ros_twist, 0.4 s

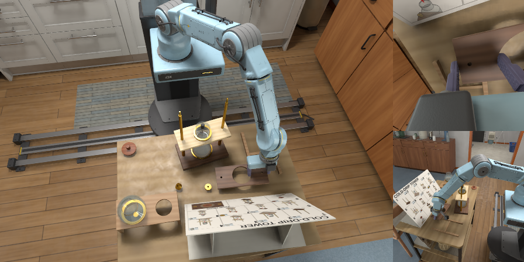R 670 286 773, 25 8 -97, -6 -99 -10, 63. Base. Camera 1001 -48 1742, -49 8 -87, 15 99 0

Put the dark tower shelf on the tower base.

twist: {linear: {x: -0.002, y: -0.002, z: 0.020}, angular: {x: -0.02, y: -0.01, z: 0.01}}
gripper: {position: 0.055}
cmd_vel: {linear: {x: 0.000, y: 0.000}, angular: {z: 0.000}}
